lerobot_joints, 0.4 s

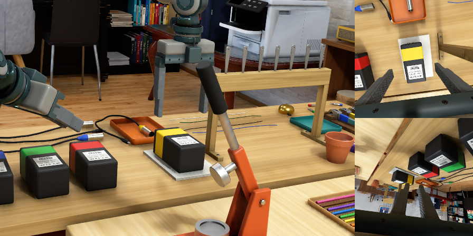R joints 72 0 -85 112 39 -56 42, 446 328 934, 20 81 -56, -97 24 0, 24. L joints -50 120 25 77 117 -67 -44, 586 628 902, 0 0 -100, 71 71 0, 110. Torso joints 641. Camera 918 -596 1286, -25 92 -31, 95 29 8
{"right_j1.pos": 71.6, "right_j2.pos": -0.4, "right_j3.pos": -85.3, "right_j4.pos": 112.4, "right_j5.pos": 39.5, "right_j6.pos": -55.7, "right_j7.pos": 42.4, "right_grip.pos": 19, "left_j1.pos": -50.2, "left_j2.pos": 120.2, "left_j3.pos": 25.1, "left_j4.pos": 77.2, "left_j5.pos": 116.7, "left_j6.pos": -67.5, "left_j7.pos": -44.1, "left_grip.pos": 86, "t1.pos": 640.5}

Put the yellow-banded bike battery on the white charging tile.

{"right_j1.pos": 71.6, "right_j2.pos": -0.4, "right_j3.pos": -85.3, "right_j4.pos": 112.5, "right_j5.pos": 39.5, "right_j6.pos": -55.8, "right_j7.pos": 42.4, "right_grip.pos": 19, "left_j1.pos": -49.4, "left_j2.pos": 120.5, "left_j3.pos": 25.1, "left_j4.pos": 77.0, "left_j5.pos": 116.9, "left_j6.pos": -68.7, "left_j7.pos": -44.1, "left_grip.pos": 86, "t1.pos": 640.5}
